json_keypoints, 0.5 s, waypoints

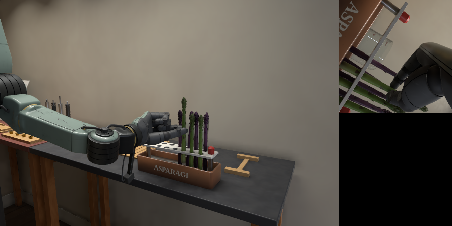R 90 -569 165, 22 -97 0, 97 22 10, 0, tips 20 45 149, 21 71 150, 8 54 78, -13 51 69. Base. Camera -639 -500 354, 98 -5 -18, -5 -100 0
{"arm": {"points": [62.6, -451.6, 165.1, 79.8, -570.8, 164.2, 99.2, -566.3, 166.2], "thumb": [19.7, 45.1, 148.5], "index": [21.5, 70.6, 150.1], "middle": [8.3, 53.8, 78.1], "ring": [-13.5, 50.8, 69.0]}, "base": [0.0, 0.0, 0.000]}

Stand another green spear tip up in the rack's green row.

{"arm": {"points": [63.6, -451.0, 124.2, 80.4, -570.2, 121.7, 100.3, -565.7, 123.9], "thumb": [20.6, 51.7, 146.6], "index": [22.3, 64.8, 148.4], "middle": [8.3, 53.8, 78.0], "ring": [-13.4, 50.1, 69.4]}, "base": [0.0, 0.1, -0.001]}
